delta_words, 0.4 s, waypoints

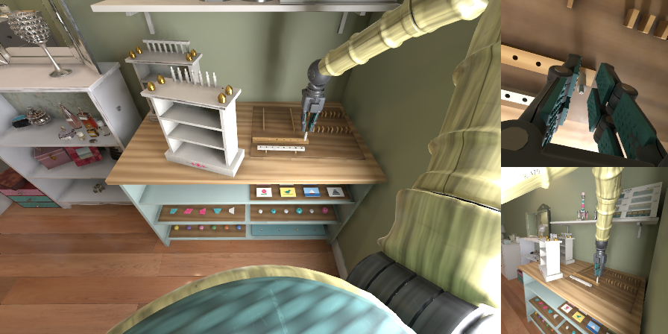R 251 525 749, 0 100 0, 100 0 -4, 20. Base. Camera 614, 0 73 69, 100 0 0

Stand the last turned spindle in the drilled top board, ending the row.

R right 1 down 11 tipaway 0 B500500500
